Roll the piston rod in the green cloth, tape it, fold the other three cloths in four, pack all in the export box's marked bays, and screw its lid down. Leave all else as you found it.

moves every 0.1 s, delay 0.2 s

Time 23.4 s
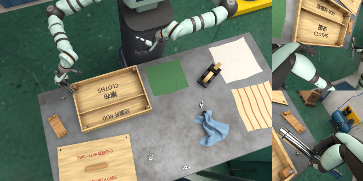C572 R402766349500600500421500439011t512525603i520548605m504550605e394726434 L501720385402482496517403516081t513510603i518411604m503410605e615703426

Rt505529486i495486493 L556462457559468556500
L569482456559469556500
L577502460558469556500
Rt505528487i499480490 L580521468556469555500e517528523
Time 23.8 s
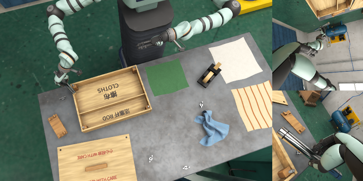C572 R402766349500600500421500439011t512525603i519549605m504550605e394726434 L522700366456453423587458475081t513510603i518411604m503410605e625714434

Rt504527488i500478489 L579537479553470553500e516525524
L575548492550470549500e515522525
L567555506547469545500e513519525
L558558518543469540500e511517524
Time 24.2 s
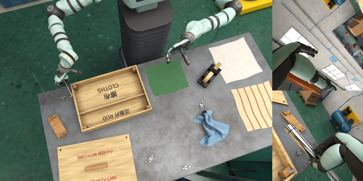C572 R402766349500600500421500439011t515526603i517550605m504549605e394726434 L558714353513521403588542521081t513510603i518411604m503410605e632725445

Rt502528487i499480490m500490495 L549555528539471534500e509515522
L539550535536473528500e509512520
L532543538532475522500e507509518
L526536538528477517500e506507516
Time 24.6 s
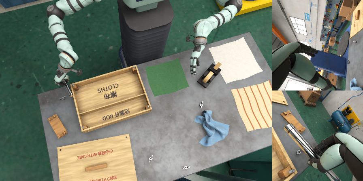C572 R402766349500600500421500439011t515526603i518550605m504549605e394726434 L581740363517581444536548580081t513510603i518411604m503410605e637731456

L520529537524480513500e505505513
L515522533520484509500e504504511
L512516528516488506500e503503509
L509511522512491504500e502502506
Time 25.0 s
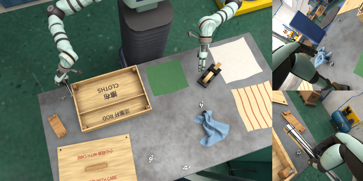C572 R402766349500600500421500439011t514526603i518550605m504549605e394726434 L591756380505599484498516599081t513510603i518411604m503410605e640734463

L506506515508494503500e501502503
L503502508
L502500503501499500500
hold
